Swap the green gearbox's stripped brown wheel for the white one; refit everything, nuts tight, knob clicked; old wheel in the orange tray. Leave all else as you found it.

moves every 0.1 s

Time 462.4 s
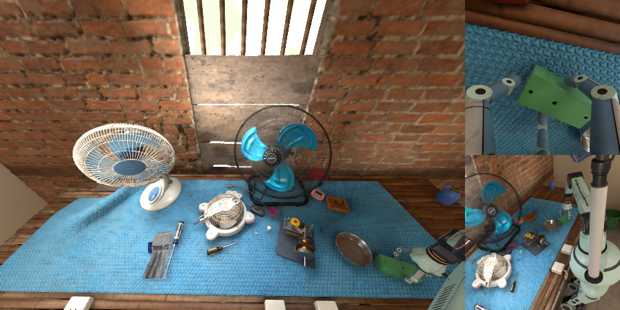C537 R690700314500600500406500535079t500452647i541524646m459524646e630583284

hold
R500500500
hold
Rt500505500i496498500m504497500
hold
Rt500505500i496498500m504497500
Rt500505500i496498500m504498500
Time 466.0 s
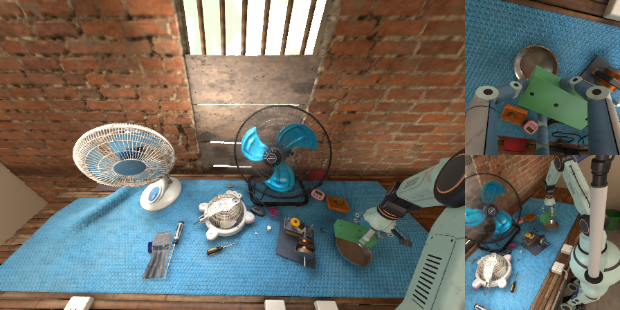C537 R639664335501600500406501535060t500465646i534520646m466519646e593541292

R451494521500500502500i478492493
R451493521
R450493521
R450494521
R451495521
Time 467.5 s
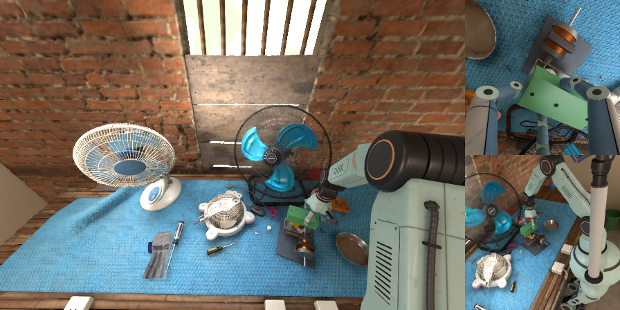C537 R592668355499600500407499536060t500465646i534520646m466520646e572540302

R501521499
R500521499
R500519499
R500514500t500510497i477493493m522493492
R500508500
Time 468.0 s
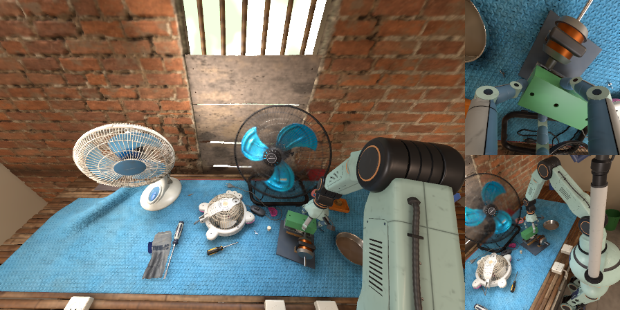C537 R592678355498600500407498536060t500465646i534521646m466520646e574546306

hold
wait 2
R500500500
R500502500
R500504500500499500500
R500504500t500509498i478492493m524493493
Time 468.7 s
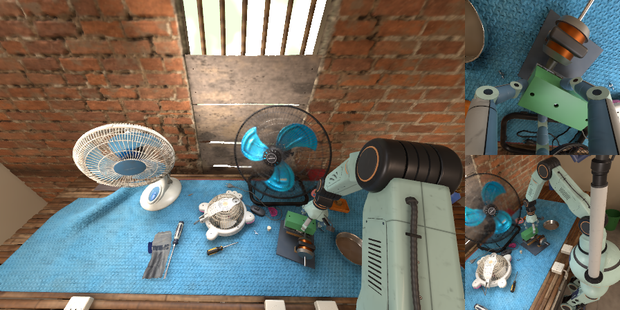C537 R592679355498600500406498535060t500466646i534521646m466520646e574547307

R500504500
R500504500
R500504500
R500504500
R500503500
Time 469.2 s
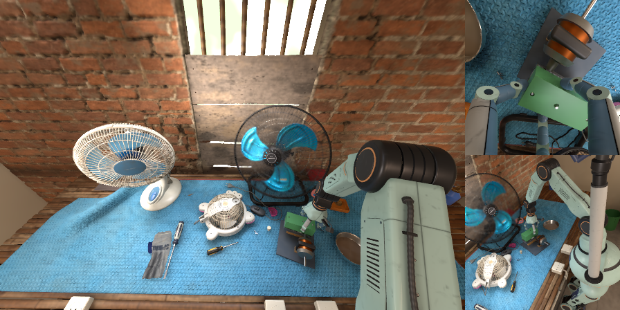C537 R592681355498600500406498535060t500466646i534521646m466520646e575549308

hold
hold
hold
R500505500
R500508500
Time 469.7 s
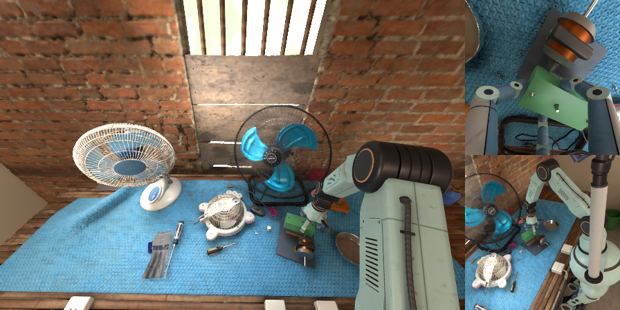C537 R592683355498600500406498535060t500466646i534521646m466520646e575550309

R500506500t500508498i477492493m523494493
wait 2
R500501500t500504499i488496497m512497497
R500500500t500501500i500500501m501500500
Rt500498500i502501500m498501500
R500499500t500496500i503502500m497502500
Rt500489500i507504499m494504500
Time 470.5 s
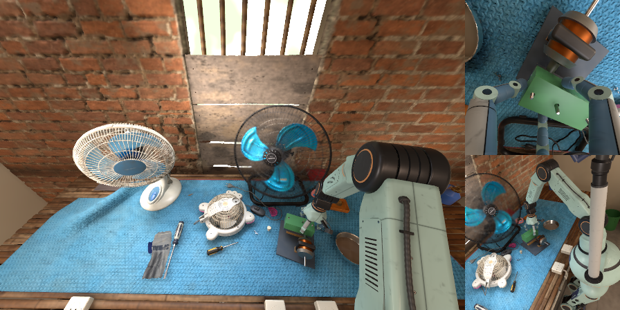C537 R592683355498600500406498535066t500463646i537523647m463522646e575550309

Rt500489500m493504500
Rt500493500i503501500m497501500
Ri500499500
R500498500t500499501
R500488500
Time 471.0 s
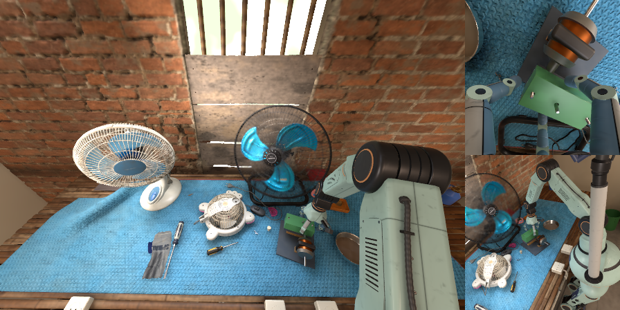C537 R592682355498600500406498535079t500453646i541524646m459524646e575550309

R500478500
R500477500
R500481500
R500489500
R500496501500500499500
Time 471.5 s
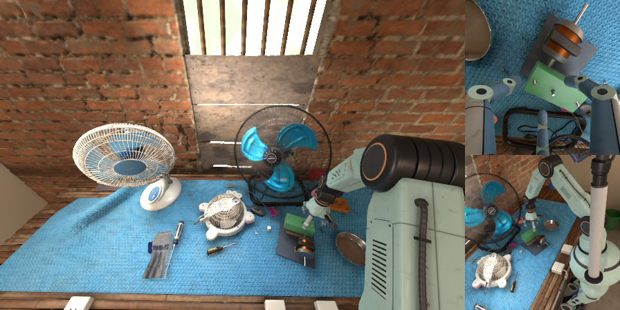C537 R592673355498600500406498535079t500453647i541524646m459524646e573544304

hold
R500500500500500500500
hold
R501498500t500506500i495497501m505497501
R505489501500496500500t500512500i490494501m510494501
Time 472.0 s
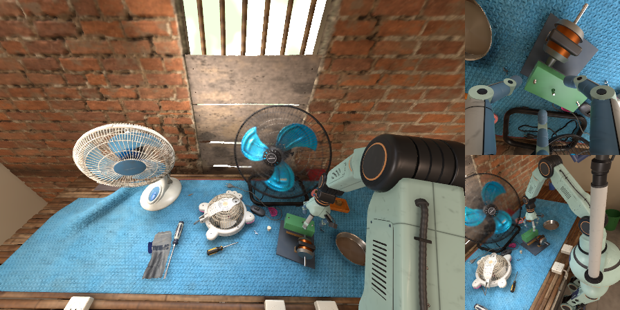C537 R592672355499600500406499534073t500456647i539523647m461523647e573543304

R512481503500489500500t500512499i490494500m510494500
R526489507500476500500t500513500i489493500m510494500
R540502510500463500500t500513500i489493500m511494500
R547515512501458500500t500511500i489494500m510494500
R545524511501459499500t500503499i496498499m504498499
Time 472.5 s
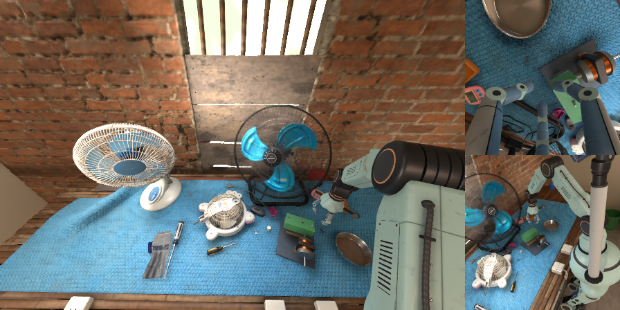C537 R611672360499600500403499476036t500475647i523513647m477514647e581548305

R537534508501465499500t500508497i490494496m510494496
R527543507501474499500t500503499i497498499m503498499
R517548504501484499500t500508498i490494497m509495497
R507548502501492499500t500510496i487492494m513493494
R502538500t500499501i500500501m500500501
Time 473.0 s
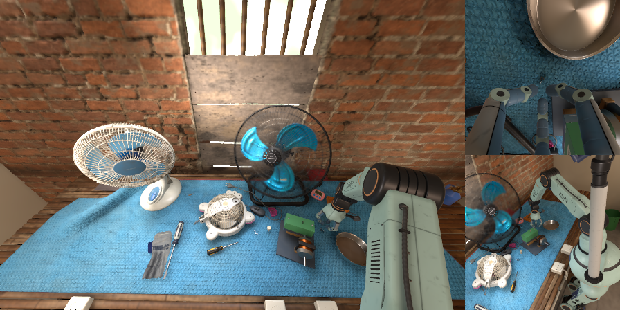C537 R622695362499600500418499443010t500485643i511506642m489507642e591568313

R500526499t500494503i507504504m494503504
R499514500i509506505
Ri505503502
hold
hold
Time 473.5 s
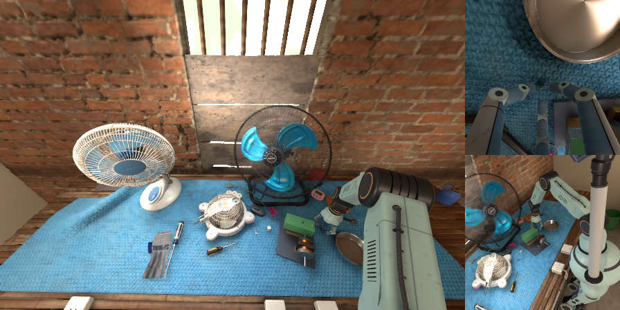C537 R622700362500600501417500444028t500478647i519511647m481511647e592573314

R499505499499506500500
R498511498499511500500
R499515499500508500500
R500515500
R500510500
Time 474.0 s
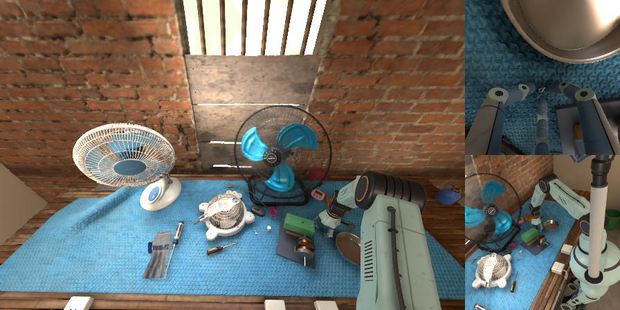C537 R621707362500600500412500453029t500478647i519511647m481511647e593577316

hold
hold
Rt500505500i495497500m505497500
hold
Rt500505500m505497500
Rt500505500i495497500m505497500
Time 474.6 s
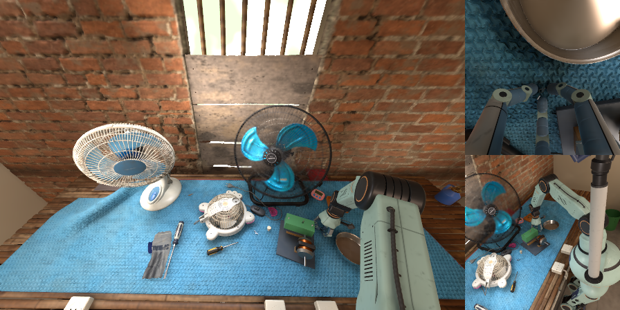C537 R621707362500600500412500453018t500483647i515509647m485508647e593577316

Rt500505500i495497500m505497500
Rt500505500i495497500m505497500
Rt500502500i498499499m503498499
Rt500506498i492496496m508495496
Rt500503499i496497498m505497498
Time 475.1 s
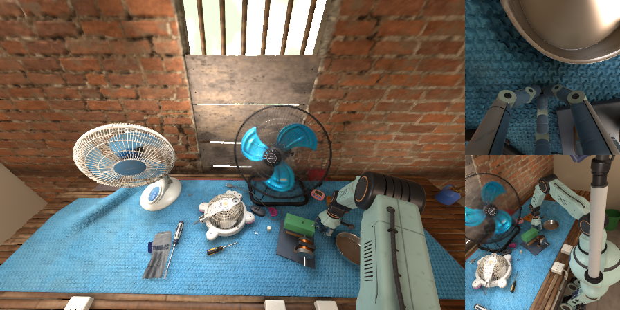C537 R621707362500600500412500453005t500488647i509505646m491505646e593577316

Rt500507496i491495495m509495495
Rt500511494i488492493m513492492
Ri488492492m513492491
Rt500511494i488493492m513492491
R500499500
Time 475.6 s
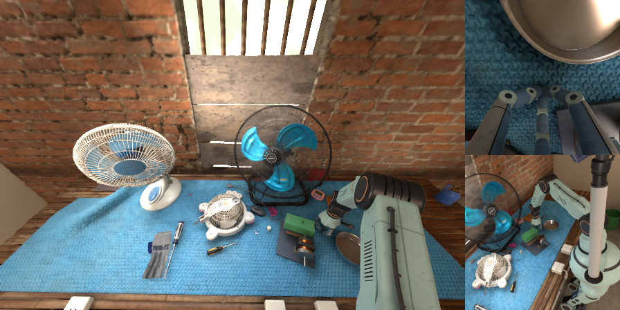C537 R621707362500600500412500453000t500490646i506503644m494503645e593577316

R500495500t500510495m512493492
R500488500i489493493
R500476500
R500463500
R498453498500499500500
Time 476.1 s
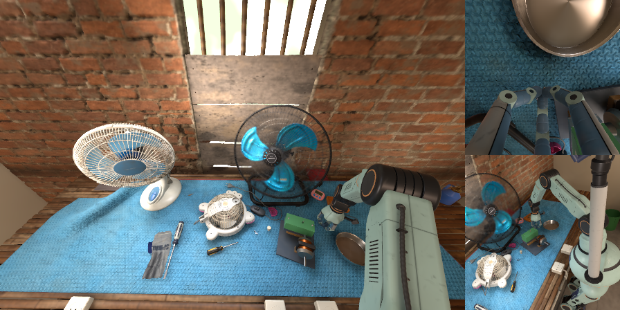C537 R621696362500600500412500453000t500490646i506504645m494504645e591569313

R495451495499498500500i489494493m511493493
R489454488499496500500t500509495i490494494
R482459481500492500500m511494493
R473470479499489500500
R465480482499487500500
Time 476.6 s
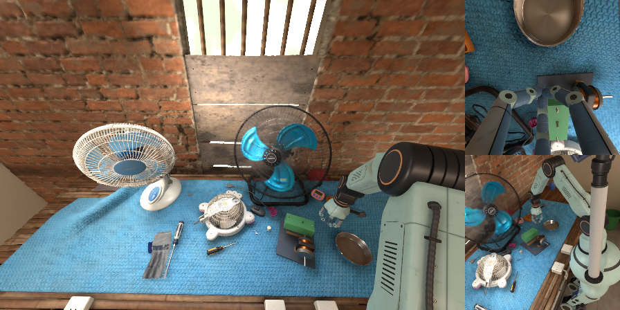C537 R611673354501600500419501441000t500490646i506504645m494504645e583548304

R460487491499487501500
R461490499499488501500
R471499502499492501500
R484507502500495501500
R494507501m510494494
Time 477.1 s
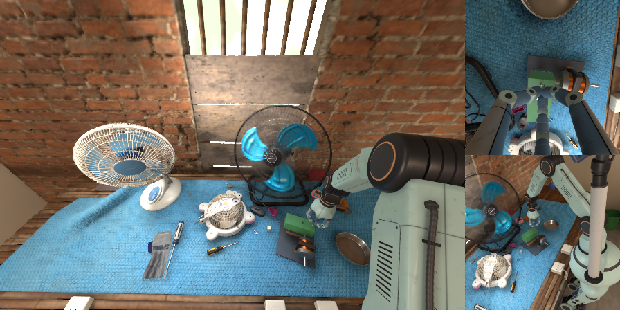C537 R596671353500600500430500428000t500490646i506504645m494504645e574542302

Rt500508496
hold
Ri491494494
hold
R500502501
R500504501i491495495m509494494
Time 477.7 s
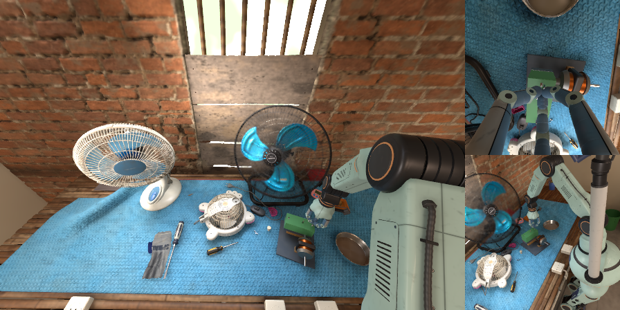C537 R596672353500600500430500428000t500490646i506504645m494504645e574543303

R500505500
R500505500i492495495
R500505500m509495494
R500505500t500507496
R500505500
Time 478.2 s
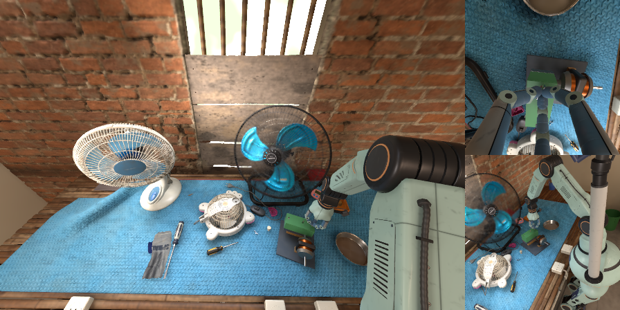C537 R596675353500600500430500428000t500490646i506504645m494504645e575544304

R500505500
R500505500t500508496i491495494
R500505500t500509496i490494494m510494494
Rt500509495m511494493
R500501501m511493493
Rt500508496
hold
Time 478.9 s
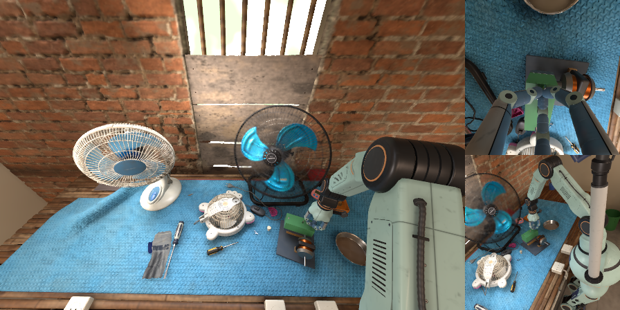C537 R596677353500600500430500428000t500491645i506504645m494504645e575546305

R500501501500504500500
R500501501500523500500
R500501501500544500500m510493493
R500501501500553500500t500507496i491494494
R500501501500555500500t500507497m509493494
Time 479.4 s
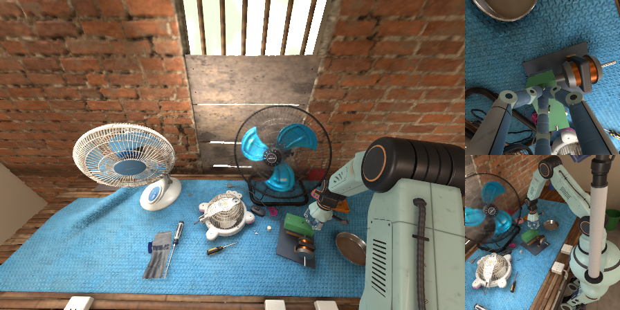C537 R596677353500600500403500475000t500491645i506504645m494505645e575546305

R500501501500556500500
R500501501499555500500
R501501501499555500500
R501502501500556500500t500506497i492495496m508494495
R501502500500555500500i493495496
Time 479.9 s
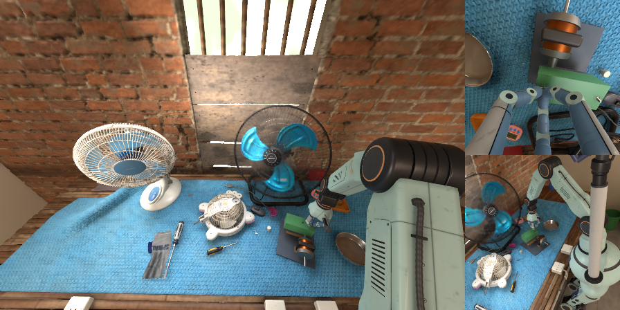C537 R596677354500600500431500572000t500491645i506504645m494505645e575546306

R501501500500555500500t500505497m507494495
R501502500500557500500i494496496m506494496
R501502500500556500500t500504498i495496497m506495496
R501501499500556500500t500505498i494496496m507494496
R501501499500555500500t500507497i492495495m509493494
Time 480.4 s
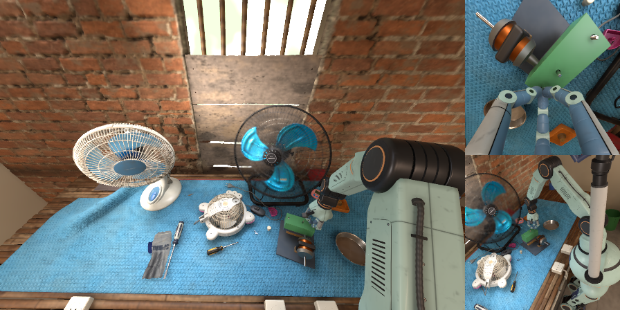C537 R596677354500600500518500598000t500491645i506504645m494505645e576546306

R500502499500555500500i491494494
R500502499500552500500i492495495
R500501499500532500500t500506497
Ri493495496m508494495
Rm507494495
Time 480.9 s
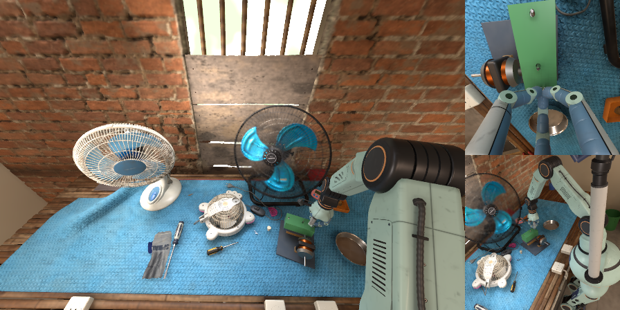C537 R597677354500600500583500555000t500491645i506504645m494505646e576546306

Rt500505497i494496496
R499501500t500504498i495497497m505495497
R498500500t500501499i498499499m502498499
R498498499t500499500i501500500m499500500
R498498499t500497500i503501500m497501500
R498499499500496500500t500495500i504502499m496502499
R499500499500477500500t500489501i512505500m487505500
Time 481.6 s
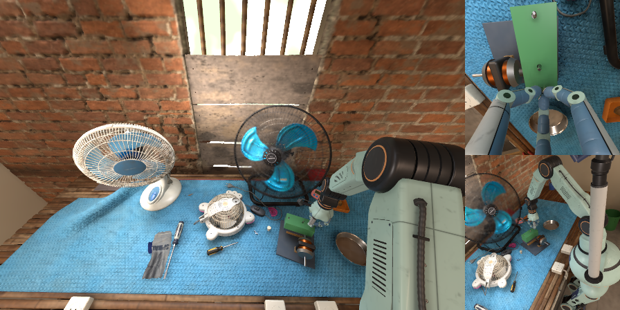C537 R596677353500600500582500557007t500488645i508507645m492508646e575546305

R499500500500457500500t500490501i514506501m486505500
R500499500500448500500i515505501
R500499500500445500500i511502501m496501501
R500500500500446500500i502500501m500500501
R500500501500445500500t500499500i497499500
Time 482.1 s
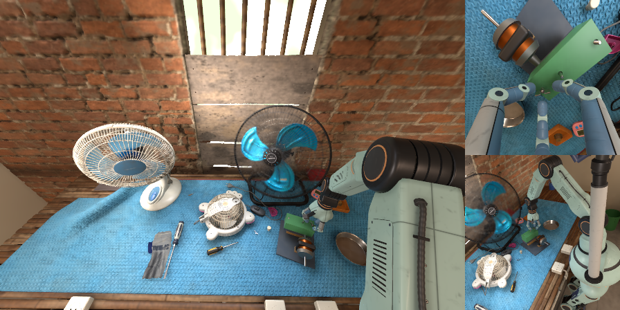C537 R596676353500600500512500599033t500478646i524513646m479512646e575545305

R500500500500446500500i495498500
R500500500500446500500m501499500
R500500500500446500500
R500500500499446500500
R500500500499445500500
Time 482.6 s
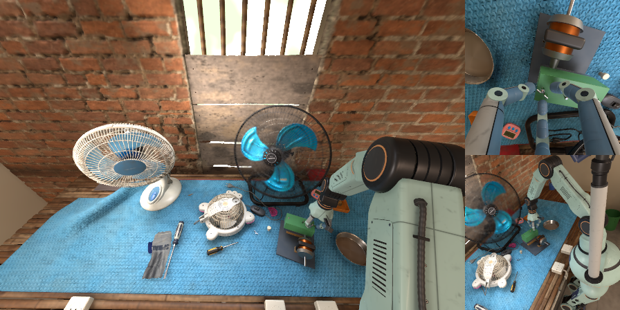C537 R596676353500600500415500553029t500477646i520511646m480511647e575546305

R500500500500446500500
R500500500500446500500
R500500500500445500500
R500500500500446501500
R500500500500450501500
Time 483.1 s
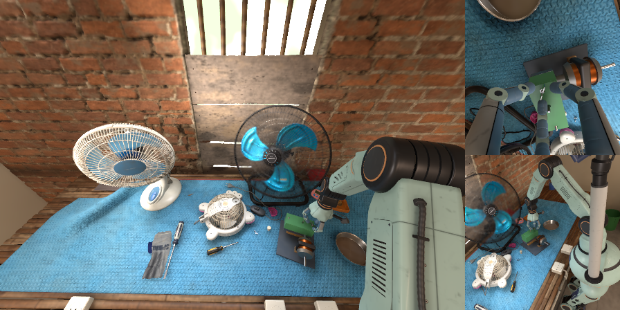C537 R596676353500600500412500453029t500477646i520511646m480511647e575546305

R500500500500469500500
hold
hold
hold
R499500499500506500500t500511500i490495500m510494500
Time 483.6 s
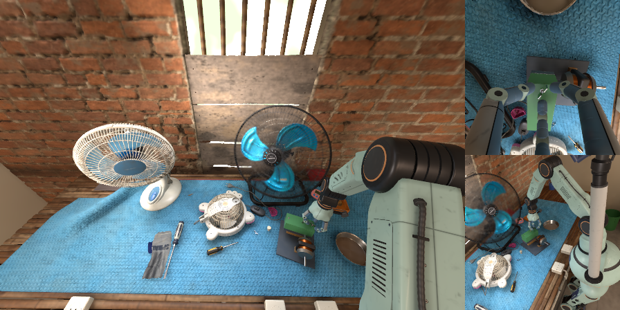C537 R596676353500600500428500431029t500477646i520511646m480511647e575546305

R499500499500512500500
Rt500502500i498499500m503499499
R500501500500503500500t500505498i492495497m509495496
Rt500510495i487492493m514492492
R500500500500504500500t500515494i483490490m518490490
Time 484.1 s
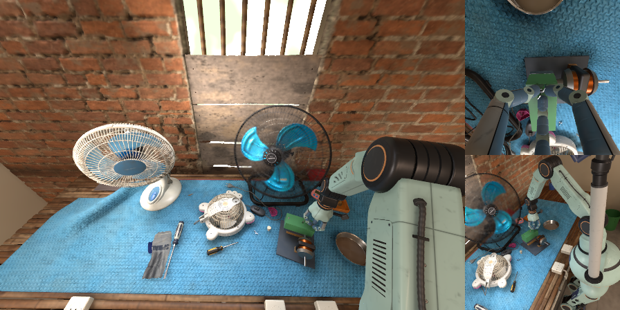C537 R596677353500600500420500440004t500489645i508505645m492506645e575546305

R500500500500522500500i487492492m513491492
R500500501500542500500t500508496
R500500501500551500500t500508496
R500500501500552500500
R501500501500552500500
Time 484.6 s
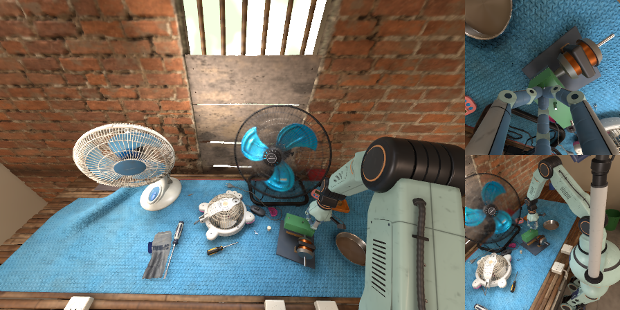C537 R596677353500600500400500509000t500491645i507504644m495505644e575546305

R501500501500552500500
R501500500500552500500
R501500500500553500500
R501500500500552500500
R501500500500552500500
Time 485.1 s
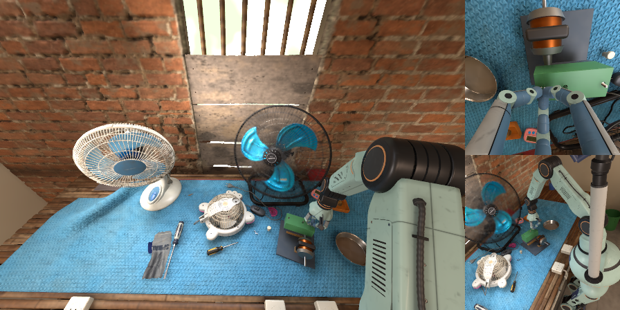C537 R596677354500600500453500588000t500491645i507504644m495505644e575546305

R501500500500553500500
R501500499499553500500
R500500499499553500500
R500500499500552500500t500509495i488493493m510491493
R500500499500552500500
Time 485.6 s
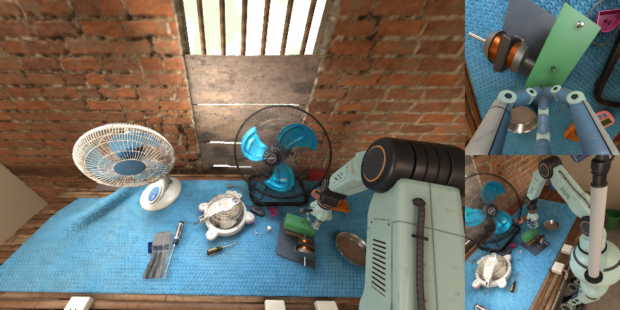C537 R596677354500600500549500587000t500491644i506504644m495505644e576546305

R500500499500548500500
R500500499500530500500
R500500500500511500500
R499500500
hold
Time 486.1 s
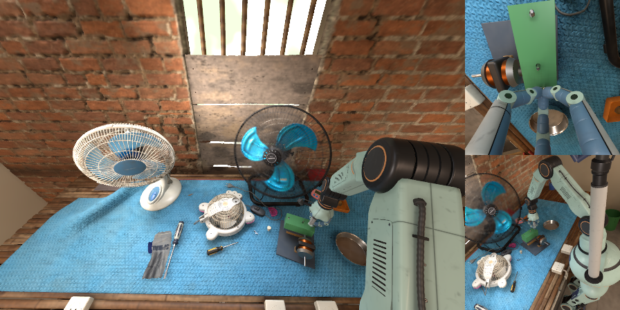C537 R597677354500600500583500555000t500491645i506504644m494505644e576546305

Rt500507496i491494494m508493494
R498499499t500502499i497498498m503497498
R497499499t500499500i501500500m499500500
Rt500496500i503501500m497501500
R498499499500496500500t500494500i504501500m496501500
R499500499500477500500t500489501i512505500m488504500
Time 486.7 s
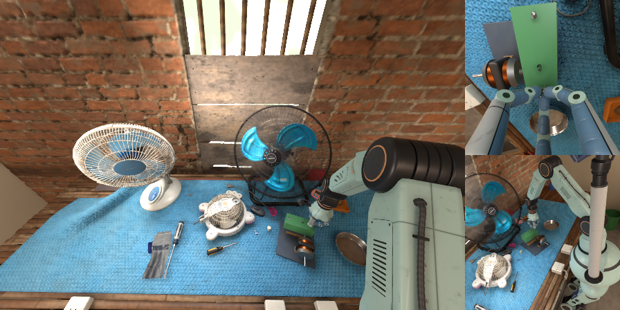C537 R596677353500600500582500557007t500488644i508507645m492508645e575546305

R499500500500456500500t500491502i514505501m486504501
R499500500500447500500t500493501i514504501m487504501
R500500500500446500500t500497501i511502501m495502501
R500500500500445500500i501500501m500500501
R500500500500446500500i497499501
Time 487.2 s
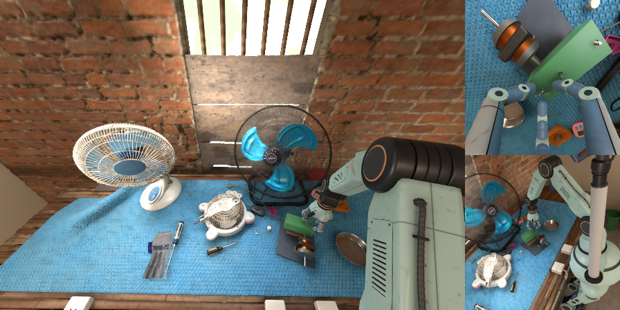C537 R596677353500600500501500600033t500478646i524513646m479512646e575546305

R500500500500446500500t500499500
R500500500500446500500i497499500
R500500500500446500500
R500499500500447500500
R500500500500445500500
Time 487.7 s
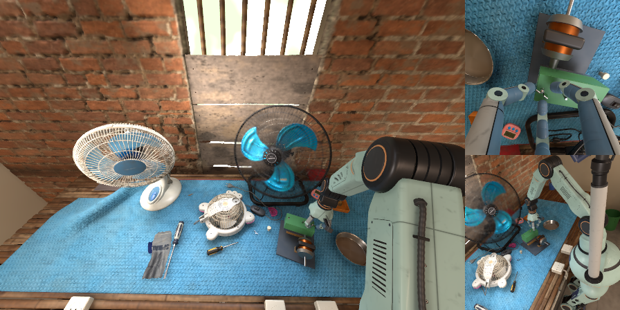C537 R596677353500600500415500553030t500477646i520511647m480511647e575545305

R500500500500445500500
R500500500500446500500
R500500500500445500500
R500500500500445500500
R500500500500450500500
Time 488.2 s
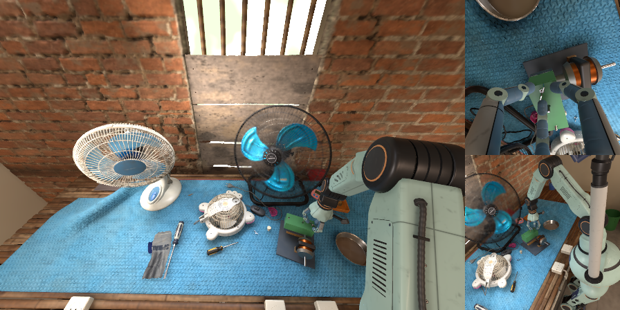C537 R596677353500600500407500463029t500477646i520511647m480511647e575545305

R500500500500469500500
R500500500500489500500
hold
hold
R500500500500504500500t500505500i495497500m505497500
